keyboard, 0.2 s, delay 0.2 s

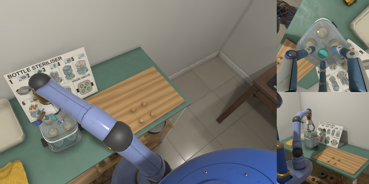R -255 859 414, 0 100 0, -73 0 68, 49, tips 0 -32 147, 28 17 147, -29 16 147. Base. Camera 1111, 12 82 55, 99 -14 0

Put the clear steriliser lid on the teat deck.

> d15 r19 s7
